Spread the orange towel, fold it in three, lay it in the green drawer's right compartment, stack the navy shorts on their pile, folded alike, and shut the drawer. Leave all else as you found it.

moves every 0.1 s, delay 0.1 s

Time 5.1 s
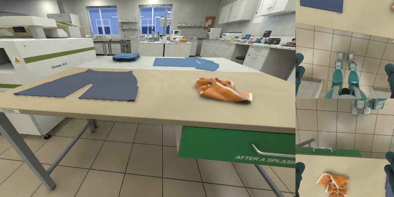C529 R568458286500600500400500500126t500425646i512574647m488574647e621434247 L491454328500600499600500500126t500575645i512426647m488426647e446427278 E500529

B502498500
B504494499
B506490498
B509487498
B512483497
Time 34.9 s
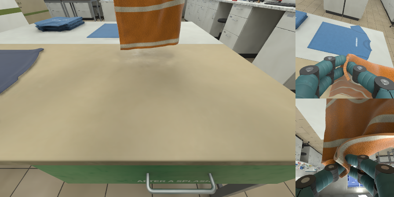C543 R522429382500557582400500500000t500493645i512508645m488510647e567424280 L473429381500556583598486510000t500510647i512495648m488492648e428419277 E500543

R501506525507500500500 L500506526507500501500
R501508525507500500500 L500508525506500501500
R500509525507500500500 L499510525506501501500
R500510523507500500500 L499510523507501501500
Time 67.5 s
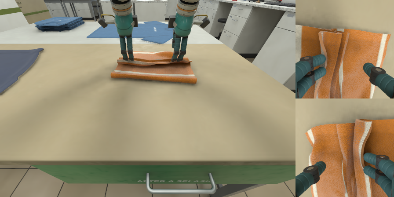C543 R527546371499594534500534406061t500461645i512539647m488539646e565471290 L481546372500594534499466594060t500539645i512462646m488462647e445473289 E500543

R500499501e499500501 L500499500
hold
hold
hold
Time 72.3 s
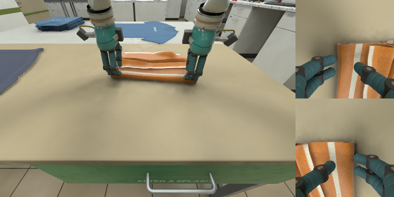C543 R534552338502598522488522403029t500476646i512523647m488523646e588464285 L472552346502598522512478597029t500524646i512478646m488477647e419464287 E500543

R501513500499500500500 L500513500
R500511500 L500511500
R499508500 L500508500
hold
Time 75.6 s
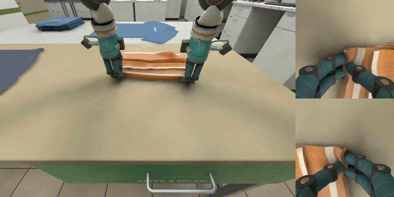C543 R534558339502598520488521403000t500491646i512506647m488506647e586468286 L472558347502598521512479597000t500509646i512495647m488495648e421469288 E500543

L500501501
L500501502
R500501501
hold
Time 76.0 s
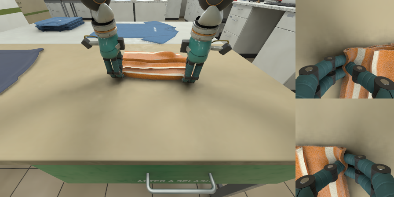C543 R534558339502598520488521403000t500491646i512506647m488506647e586468286 L473558347502598521512479597000t500509646i512495647m488495648e421469288 E500543

L500500502
R501501501
L500501501
hold
R500500501
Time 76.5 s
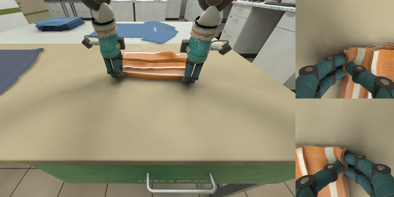C543 R534558339502598520488521403000t500491646i512506647m488506647e586468286 L473558347502598521512479597000t500509646i512495647m488495648e422469288 E500543

hold
R500500501 L500499500
R500497500 L499497500499500500500
R500493500499500500500 L499493499499499500500
R500489500498499501500 L499489497498499500500
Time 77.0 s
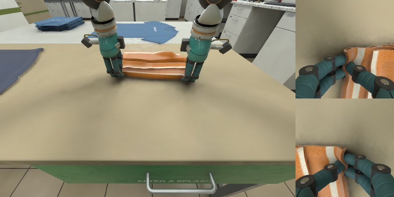C543 R535557339502598520488520403000t500491646i512506647m488506647e586468286 L472557347502598520512480597000t500509646i512495647m488495648e421469288 E500543

R499485499498498501500e502489500 L499485496498499501500
R499481497497498501500 L499481494497498501500
R499479496497498501500 L498479493497498501500
R498477496497498501500 L498478492496498501500
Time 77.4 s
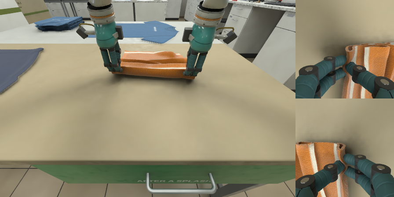C543 R534550338501599516490516402000t500491646i512506647m488506647e587464286 L472550345501599517510483598000t500509646i512495647m488495648e420465288 E500543

R499478495496498500500 L498478491496498501500e497483498
R499478494496498500500 L498478489496498500500
R499477493496498500500 L499477489497498500500
R499478491496499500500 L498478488496498500500
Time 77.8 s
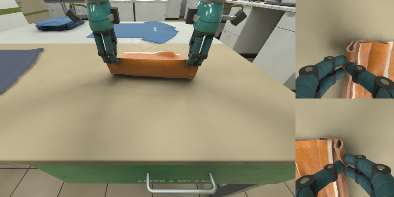C543 R534540336500599512493512401000t500491646i512506647m488506647e588459285 L471540340500599511507489599000t500509646i512495647m488495648e418458287 E500543

R498478491496499500500 L498478488496498500500
R498478490497498500500 L498478487496498500500
R499479488497498499500e502485497 L499479486496498500500
R499479488496498500500 L498480485496498500500
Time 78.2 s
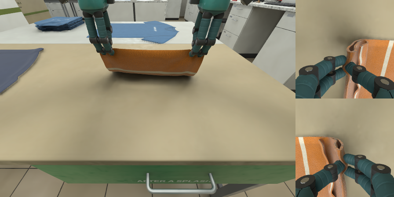C543 R533530332500600507496507400000t500492646i512506647m488506647e590454284 L470530335500600506504494600000t500509646i512495647m488495648e415452285 E500543

R498481487496498500500 L498481484497498500500
R499484487496498500500 L498483484497499500500
R498485486496499500500 L499484483496499500500
R498486485497499500500 L499486482496499500500
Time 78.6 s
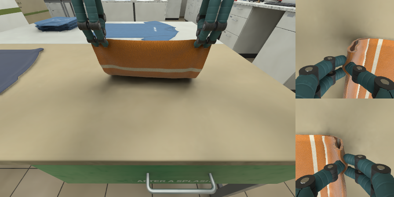C543 R532523326500600501499501400000t500492646i512506647m488506647e591449282 L470522328500600501502499600000t500509646i512495647m488495648e411447283 E500543

R499486483497499500500 L498487481497499500500
R499487482497500500500 L498487479497499500500
R498487480497500500500 L499487477497499500500
R498488479497499500500e504489495 L498489476497500500500
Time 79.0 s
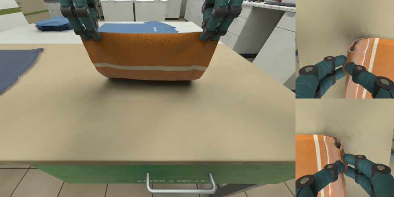C543 R532516317500600496499496400000t500492646i512506647m488506647e594445280 L469515318500600497500503600000t500509646i512495647m488495648e407442280 E500543

R498490478497499500500 L498491476497500500500
R499492477497499500500 L498492476497499500500
R499494477497500500500 L499494476496499500500
R499496477497500500500 L499495475496500500500
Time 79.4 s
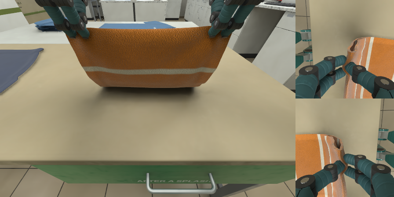C543 R531512307500600492500492400000t500492646i512506647m488506647e596441278 L468512307500600492499508600000t500509646i512495647m488495648e403439277 E500543

R499497478496500500500 L499497476497500500500e494493494
R499498477496500500500 L499498476497500500500
R499498476497500500500 L500498475496500500500
R499499476497500500500 L500498475496500500500
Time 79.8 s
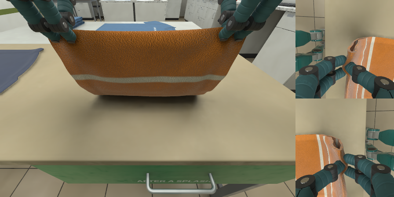C543 R531511298500599488500488401000t500492646i512506647m488506647e598441276 L468511298500599488499512599000t500509646i512495647m488495648e401437275 E500543

R499499478497500500500e503495497 L499498477497500500500
R499499481497500500500 L499499481497500500500
R500500485497500500500 L499500485
R500499490 L500500489498500500500
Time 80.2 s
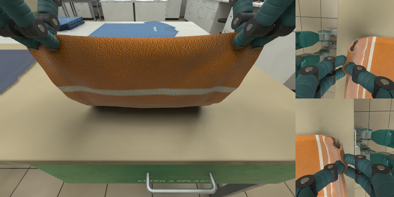C543 R530511289500599484500484401000t500492646i512506647m488506647e600439275 L468510288500599484499516599000t500509646i512495647m488495648e398436274 E500543

R500500493499500500500 L500500493
hold
R500500499 L500500499
hold
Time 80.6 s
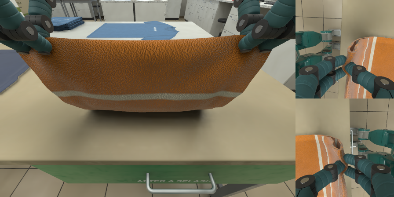C543 R530510286500599483500483401000t500492646i512506647m488506647e600439275 L468510286500598483499517598000t500509646i512495647m488495648e398436273 E500543

hold
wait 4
R500500498499500500500 L500501498
R500501494 L500501494499500500500
R500501490498500500500 L500501490498500500500
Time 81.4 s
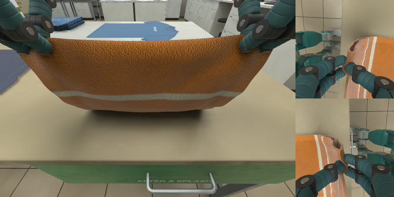C543 R530510286500598482500482402000t500492646i512506647m488506647e600439275 L468510285500598483499517598000t500509646i512495647m488495648e398436273 E500543

R500501488497500500500 L500501487497500500500
R500502485496500500500 L500502483496500500500
R500503481495500500500 L500502480495500500500
R500503480495500500500 L500502479495500500500
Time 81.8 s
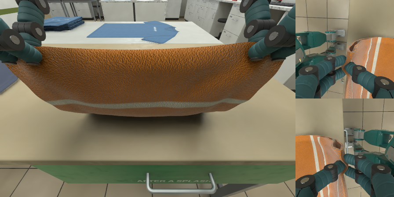C543 R530511281500598478500478402000t500492646i512506647m488506647e601440274 L468511280500598478499522598000t500509646i512495647m488495648e397437273 E500543

R500502480495500500500e500499499 L500502479495500500500e498498498
R500502483496500500500 L500502481496500500500
R500501486497500500500 L500501486497500500500
R500502490497500500500 L500502490497500500500
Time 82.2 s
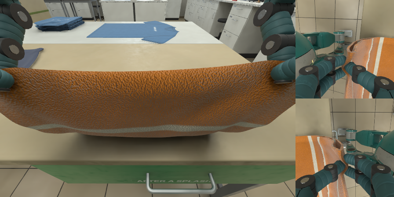C543 R530512272500596472500472404000t500492645i512506647m488506647e602440274 L468512271500596472500528596000t500509646i512495647m488495648e396437272 E500543

R500501494498500500500 L500501493
L500500496499500500500
R500500498
L500500500
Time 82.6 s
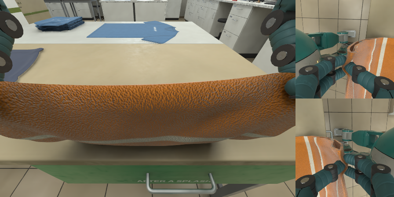C543 R530513269500595469500469405000t500492645i512506647m488506647e602441274 L468512267500595469500531595000t500509646i512495647m488495648e396437272 E500543

hold
hold
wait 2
R500500502 L500501502
R500501504 L500501505
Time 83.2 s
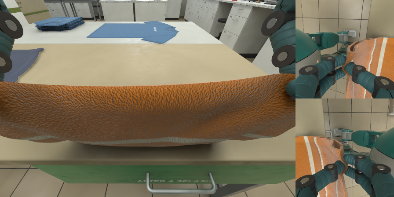C543 R530513269500595469500469405000t500492645i512506647m488506647e602441274 L468512267500595469499531595000t500509646i512495647m488495648e396437272 E500543

R500503506501500500500 L499502508501500500500
R500504507 L499504510
R499505509502500500500 L499506512501500500500
R499507512 L500507515502500500500
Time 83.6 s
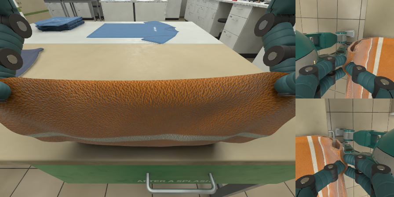C543 R530514271500595470500470405000t500492645i512506647m488506647e602441275 L468513270500595470499530595000t500509646i512495647m488495648e396438273 E500543

R500508514501500500500 L500507516
R501508515501500500500 L500508517501500500500
R500509515 L500509517501500500500
R500510515501500500500e495503504 L500510516
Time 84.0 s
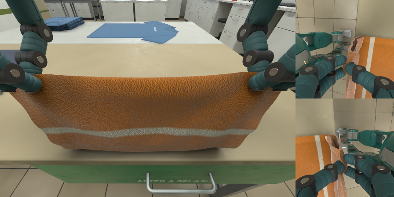C543 R530517277500596472500472404000t500492645i512506647m488506647e601444276 L468517277500596472500528596000t500509646i512495647m488495648e398441274 E500543

R500511515 L500511515
R500510516 L500511515
R500510516 L499510516
R500511516 L499510516
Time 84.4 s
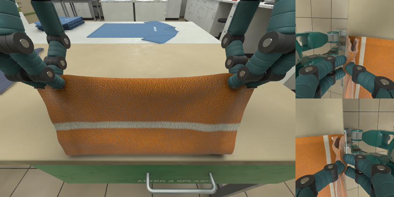C543 R530521284500596472500472404000t500492645i512506647m488506647e599446278 L468521284500596472500528596000t500509646i512495647m488495648e399444277 E500543

R500511516 L500511516
R500511515 L500511516
R500511515 L500511515
R500511515500500500500 L500511515
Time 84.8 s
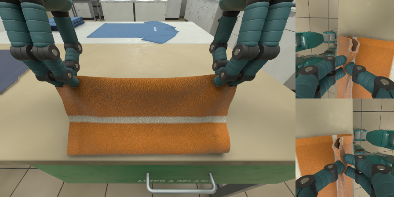C543 R530526291500596472500472404000t500492645i512506647m488506647e597450280 L467526291500596472499528596000t500509646i512495647m488495648e401447279 E500543

R500511515499500500500 L500511515500500500500
R500511515 L500511515499500500500
R500511515499500500500e491506505 L499511515498500500500
R500512515498500500500 L499512515
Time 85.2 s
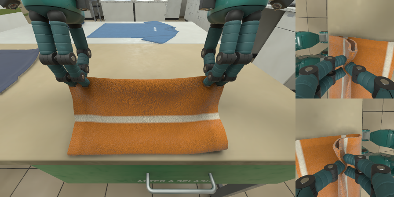C543 R530532298500596471500471404000t500492645i512506647m488506647e593454282 L467531299500596471500529596000t500509646i512495647m488495648e405452281 E500543

R500512515498500500500 L500512515499500500500
R500512514 L500512515498500500500
R500511514499500500500 L500512514
R500512514498500500500 L500512514499500500500
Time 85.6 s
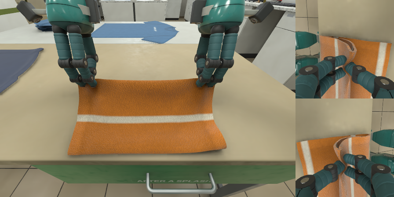C543 R530536304500595469501469405000t500492645i512506647m488506647e590458284 L467536304500595468500532595000t500509646i512495647m488495648e408456283 E500543

R500513514498500500500 L499512514499500500500
R500513513499500500500 L499513514498500500500
R500513513498500500500 L500513513498500500500
R500513513497500500500 L500513513498500500500
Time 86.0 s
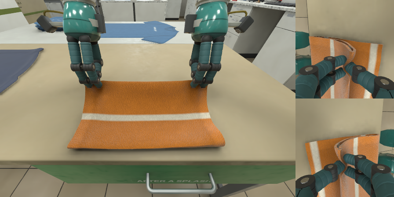C543 R530542310500594466501466406000t500492645i512506647m488506647e585463286 L467542310500594466500534594000t500509646i512495647m488495648e412461285 E500543

R500513512497500500500 L500513513497500500500
R500513512498500500500 L500514512497499500500
R500513511498500499500 L500513511498500500500
R500513511498500499500 L499513511498500501500
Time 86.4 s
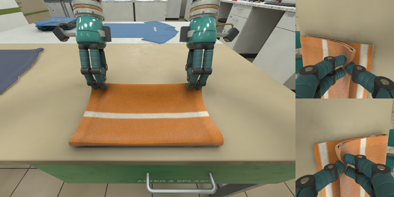C543 R530548315500592462501462408000t500492645i512506647m488506647e579469288 L467547315501592461499539592000t500509646i512495647m488495648e418467287 E500543

R501513508498500500500e486509502 L499512509498500501500
R501511506e489507502 L500510507
R500507505499500500500e491505501 L500507505499500500500
R500505503 L500506502
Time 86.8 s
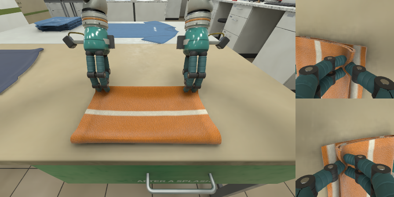C543 R530553319500591459500459409000t500492645i512506647m488506647e572474289 L467553320500591459499541591000t500509646i512495647m488495648e425473288 E500543

L500503501
hold
R500500500
hold
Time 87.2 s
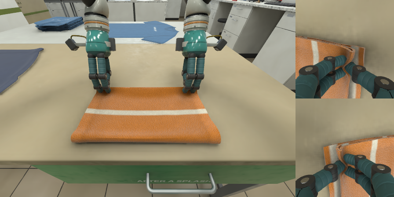C543 R530554320500591458500458409000t500492645i512506647m488506647e572474289 L467554320500591458499542591000t500509646i512495647m488495648e425473288 E500543

Rt500524486m500481490 Lt500475486i500518490
R500501501t500515491i500489493m500490493 L500501501t500484491i500510494m500512493
R500501502501500500500t500496498i500506498m500506498 L500501502501500500500t500503497i500493498m500494497
Rt500483500i500517499m500517500 Lt500516500i500482500m500484499
R500500501501500500500t500481501i500519500m500519501 L499500502501500500500t500519500i500480500m500480499
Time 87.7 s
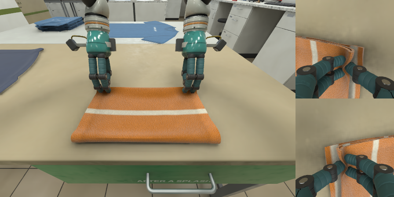C543 R530555320500591459500459409002t500490644i512509646m488509645e572474289 L467554320500591459499541591001t500510644i512492646m488492646e425473288 E500543

R500500501502500500500t500484501i500516501m500516501 L500500502502500500500i500484501m500482500
R500500502t500494500i500507500m500507500 L500501502t500506500i500493500m500491500
R500500502501500500500t500499500i500502500m500502500 L500501501501500500500m500498500
R500501501501500500500 L500501501501500500500
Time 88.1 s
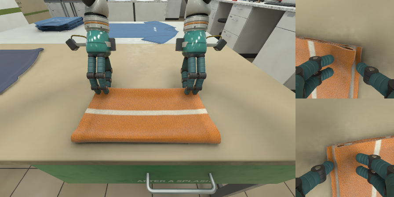C543 R530555321500592461500461408036t500473645i512526646m488526647e572474289 L467554321500592461499539592036t500527645i512474646m488474646e425473288 E500543

R500501501502500500500 L500500501502500500500
R500501502m500499500 L500500501t500499500
hold
hold
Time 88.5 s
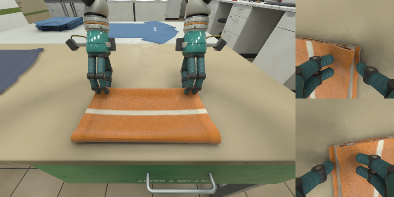C543 R530555322500593462500462407035t500474645i512526646m488525647e573474289 L467555322500593462499538593035t500527645i512474646m488475646e424473288 E500543

hold
R500497502502500500500 L500498502502500500500
R501495504504500500500 L500495504504500500500
R501492506506500500500 L499491507506500500500
R501489507508500500500 L499489507508500500500
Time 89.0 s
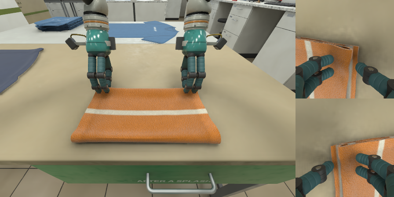C543 R530554322500594465500465406035t500474645i512526646m488525647e574473289 L467554323500594465499535594034t500526645i512474646m488475646e423471288 E500543

R501485505510500500500 L499485505510500500500e485478498
R502481502512500500500 L498481502512500500500e481474496
R502479499513500500500 L498479498513500500500
R502476498513500500500 L498477497513500500500
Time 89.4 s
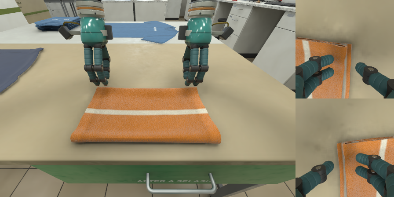C543 R530548325500598479500479402035t500474645i512526646m488525647e580465288 L466548325500598479499521598034t500526645i512474646m488475646e417463287 E500543

R502477496512500500500e519475492 L498477494512500500500
R502478495512500501500e518475491 L498477493511500499500
R502479493510500501500 L498479492510500499500
R502482493508500500500 L499482491508500500500
